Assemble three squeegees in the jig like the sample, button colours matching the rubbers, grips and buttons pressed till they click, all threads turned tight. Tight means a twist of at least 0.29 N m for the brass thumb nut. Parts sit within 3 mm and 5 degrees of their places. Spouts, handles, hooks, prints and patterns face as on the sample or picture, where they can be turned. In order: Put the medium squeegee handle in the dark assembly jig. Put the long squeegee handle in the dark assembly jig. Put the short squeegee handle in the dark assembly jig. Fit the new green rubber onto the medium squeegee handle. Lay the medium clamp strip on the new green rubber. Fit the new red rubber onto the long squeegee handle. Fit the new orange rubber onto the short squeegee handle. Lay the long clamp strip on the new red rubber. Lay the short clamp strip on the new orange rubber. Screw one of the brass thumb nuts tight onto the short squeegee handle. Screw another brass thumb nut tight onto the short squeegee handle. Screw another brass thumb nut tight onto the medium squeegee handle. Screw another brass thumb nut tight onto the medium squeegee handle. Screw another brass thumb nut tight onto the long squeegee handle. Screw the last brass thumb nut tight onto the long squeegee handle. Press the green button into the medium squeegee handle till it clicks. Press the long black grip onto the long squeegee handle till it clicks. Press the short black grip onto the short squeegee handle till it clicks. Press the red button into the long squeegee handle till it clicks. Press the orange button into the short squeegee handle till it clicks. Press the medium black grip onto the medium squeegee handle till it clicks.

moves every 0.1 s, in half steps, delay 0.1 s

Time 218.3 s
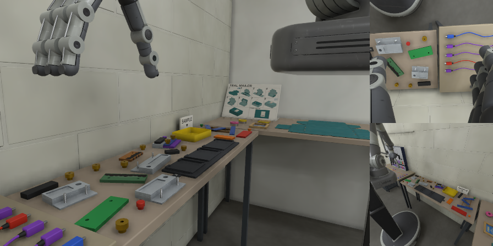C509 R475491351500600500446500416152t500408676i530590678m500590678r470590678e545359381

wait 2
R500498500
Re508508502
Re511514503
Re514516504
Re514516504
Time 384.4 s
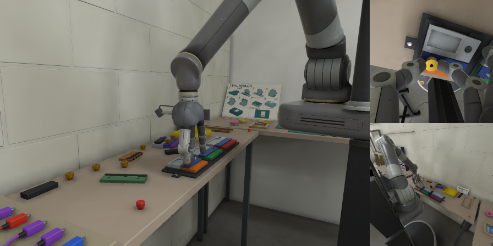C509 R506556439501600505524495597016t500479675i530594676m500519677r470594677e574417422

R500500500500532500500
R501500502500546500500
R501500502500574500500
R501498502500592500500
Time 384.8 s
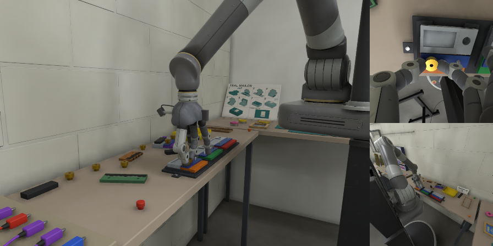C509 R506556439502600505544495589016t500479675i530594676m500519677r470594677e575419419

R501500502500576500500
R501500502500548500500
R501498502500528500500
R501500502500518500500
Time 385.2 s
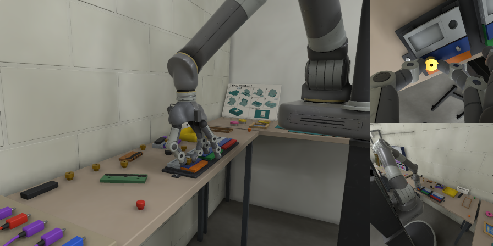C509 R506556438505600503583495555016t500479675i530594676m500519677r470594677e575423413

R501500502500512500500
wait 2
Rt500521491m500467484
R499498505t500507498m500488496
Rt500499500m500501500
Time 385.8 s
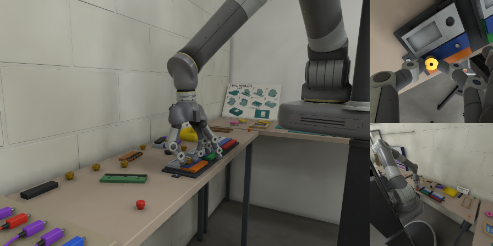C509 R506556438505600502587495548016t500479675i530594676m500519677r470594677e575424412

R500500504t500498500m500502500
Rt500497500m500503500
Rt500497500m500503500
Rt500495500i500514493m500504500r500515492
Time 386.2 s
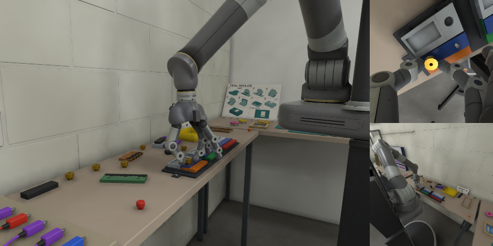C509 R506556438505600502588495547022t500476676i530594676m500521678r470594677e575424412

R500500500t500495500i500517491r500522487
Rt500497500i500517490r500522486
Rt500499500i500516489m500501500r500516489
Ri500513490m500501500r500510492
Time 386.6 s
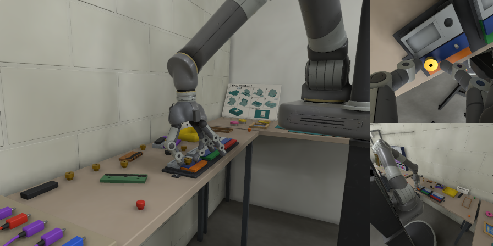C509 R506556439505600502588495547031t500471676i530610668m500525678r470614666e575424412

Ri500510492r500506495
hold
hold
R500488500t500499500m500501500r500501499
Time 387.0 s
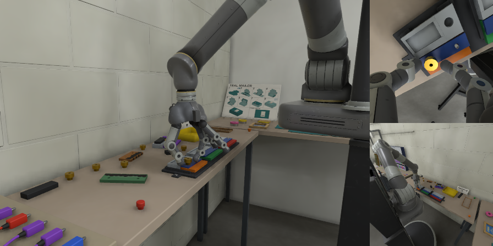C509 R506556439505600502588495547032t500471676i530623658m500526678r470624658e575424412

R500476500500498500500i500501499
R492470498498486501500m500501500
R480472498498472501500
R465480495498452501500
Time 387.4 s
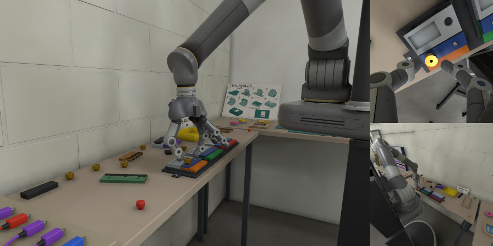C509 R506552438504600502586495552033t500470676i530624657m500527678r470624657e577421414

R453490490498434504500
R443496489498422504500
R440498488498416504500
R439498486498416504500
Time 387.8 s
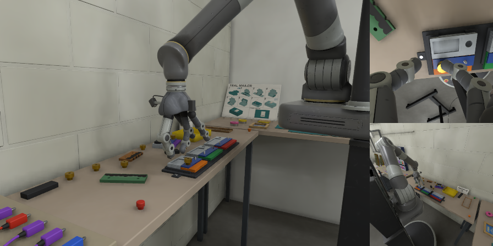C509 R496549436502600502552497585034t500470676i530625657m500527678r470625657e572420420

R439498486499416505500
R440500488499414505500e467510526
R440500488499414505500
R440500488501416506500
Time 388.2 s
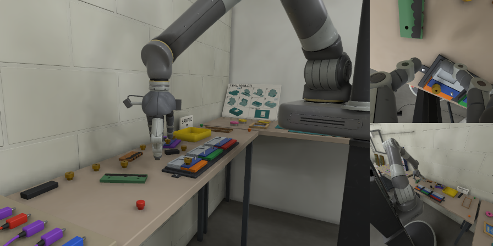C509 R482549434498600501489499599034t500470676i530625657m500527678r470625657e564422427

R440500488501414506500
R439500486503414505500
R440500488504416507500
R440500488504416507500
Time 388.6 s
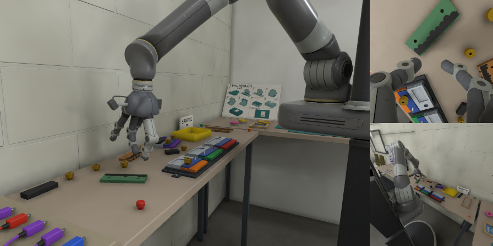C509 R468549431494600500430496571034t500470676i530625657m500527678r470625657e556426433

R440498488505414509500
R440500488507414508500
R440500488507416508500
R439500486508416507500
